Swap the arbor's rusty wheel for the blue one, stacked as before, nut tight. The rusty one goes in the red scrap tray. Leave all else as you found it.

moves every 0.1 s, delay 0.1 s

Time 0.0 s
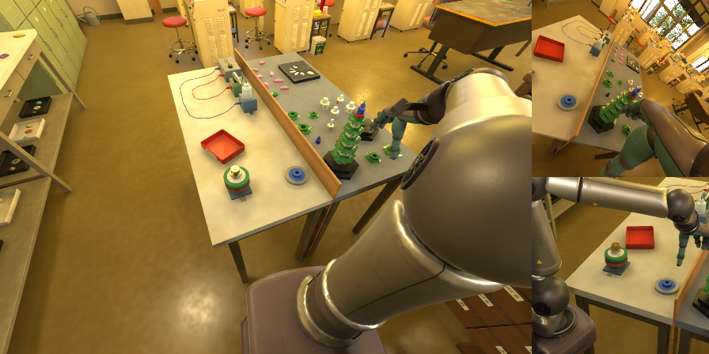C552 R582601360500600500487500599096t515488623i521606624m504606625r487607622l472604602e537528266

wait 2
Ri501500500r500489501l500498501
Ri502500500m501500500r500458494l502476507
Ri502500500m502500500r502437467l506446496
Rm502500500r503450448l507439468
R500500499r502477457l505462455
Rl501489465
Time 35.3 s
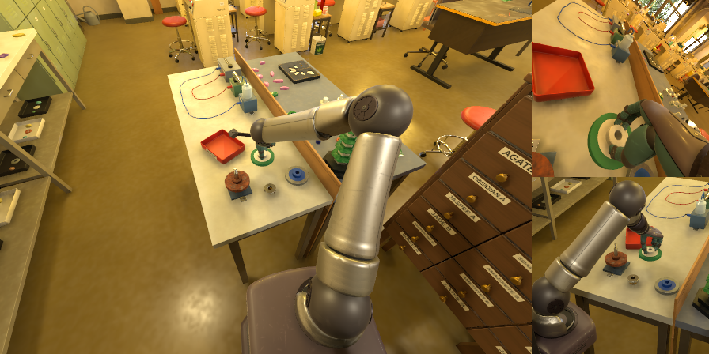C552 R498659404500600500509500600032t515523624i525569625m506569625r490543556l478542551e550558327

R502529500
R501519499
R500510499
hold
R500500499
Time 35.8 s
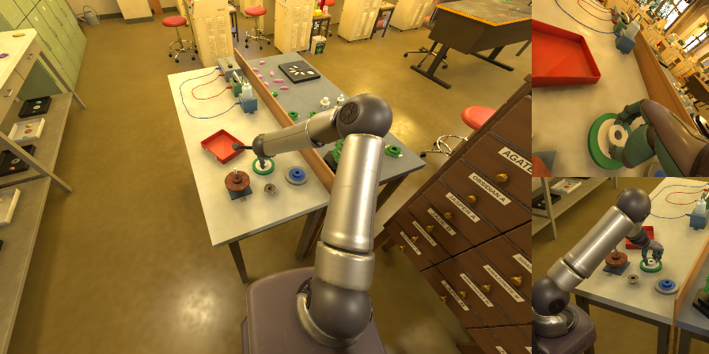C552 R499676405500600500511500599032t515523624i525569625m506569625r490543556l478542551e548565333

hold
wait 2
Rt503522494i498488497m500490497
Rt501507499i499496499m500497499
Rt500499500i500501500m500501500
Rt500497500i500503500m500503500
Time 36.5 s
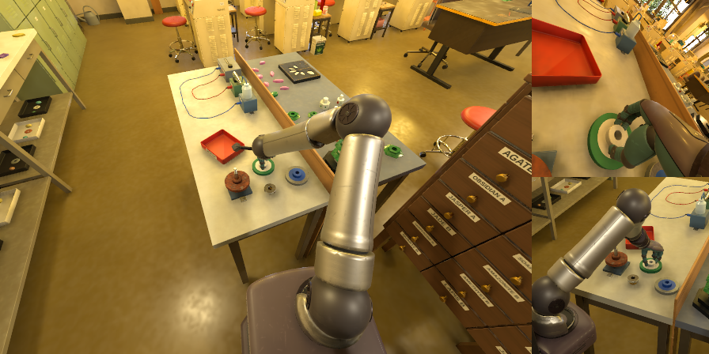C552 R499676405500600500511500599033t515521625i524570625m506569625r490543556l478542551e548565334

Rt500496500i500505500m500505500
Rt500494500i500507500m500508500r500498504l501498502
R501500499t500496500i500505500m500505500r500499503l501497503
Rt500499500i499502500r500498507l500498506
R501499499t500499500i499502500m500502500r500500504
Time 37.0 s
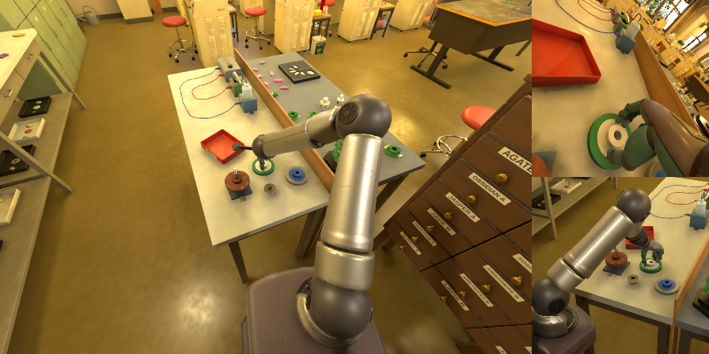C552 R499676405500600500511500599047t515515625i524577625m506577625r490542559l479539553e548565334

R500493499r500500504l500500503
R500485499m500502500r500500502l501500502
R500470499r500500502
R499457497501499500500l500500502
R494446492500498500500r500499501e508474475
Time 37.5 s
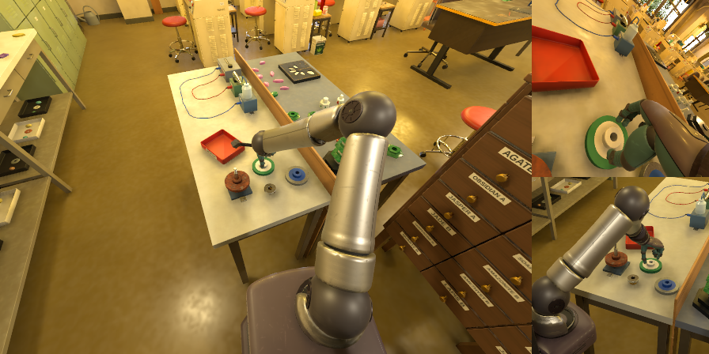C552 R498670405500600500511500599049t515515625i524579625m506579625r490541564l479539558e549563332

R488441485500497500500r500499501l500500501e507472472
R480443476500496500500r500499501e503472471
R472449468500496500500
R464462460500496500500
R459474454499496500500
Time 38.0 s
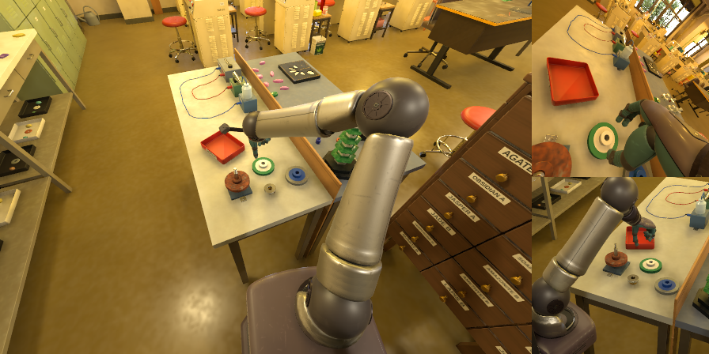C552 R491646397500600501506499600050t515515625i524579625m506579625r490540566l478539560e550550320

R456489451499496500500e482487486
R458502452500496500500e481493494
R469526464500497500500
R482545479
R493555491
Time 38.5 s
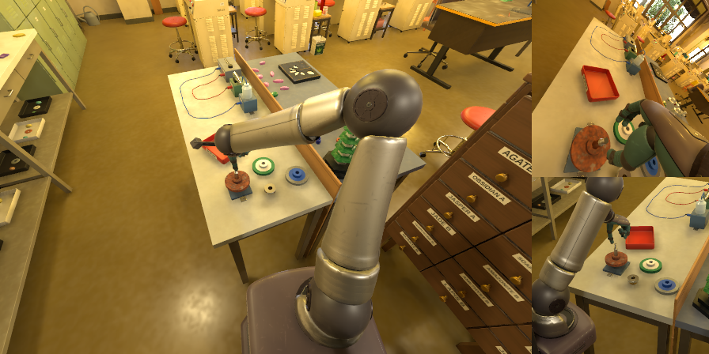C552 R474647379501600501501499600050t515515625i524579625m506579625r490540566l478539560e542545315

R498552496e487524528
R501540498
R502527499
R501514499
hold
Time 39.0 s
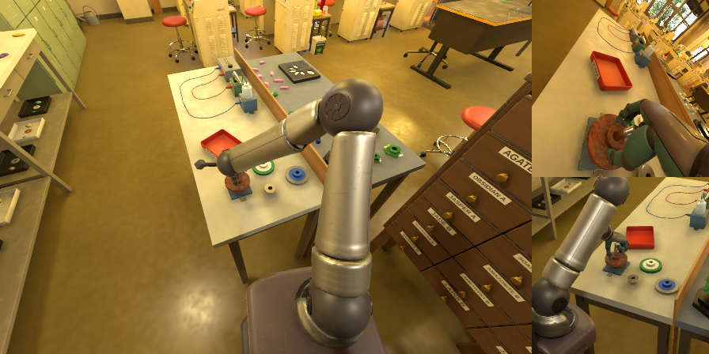C552 R473665377501600500500500600050t515515625i524579625m506579625r490540566l478539560e536553325

hold
Rt500505500i500495500m500495500
hold
Rt500505500i500495500m500495500
Rt500505500i500495500m500495500
